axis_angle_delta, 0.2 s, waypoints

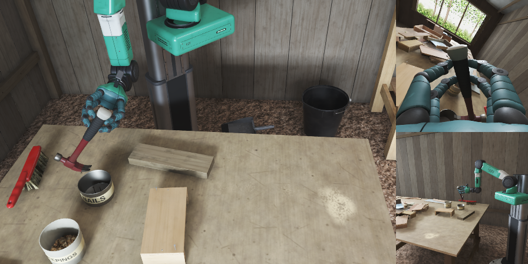R 405 -511 288, 71 -70 -2, -60 -62 50, 22, tips 18 -21 147, 18 17 145, -18 21 147, -18 -15 145. Camera 1239 -734 896, -65 42 -64, 59 81 -7

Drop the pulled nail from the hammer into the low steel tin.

position: 2.5 2.5 -6.7; rotation: -0.73 0.69 0.00 16.4; gripper: 0.7; thumb: -0.1 2.5 -1.1; index: 0.3 -3.2 -1.8; middle: 0.3 -3.5 -1.7; ring: 0.2 3.0 -1.6
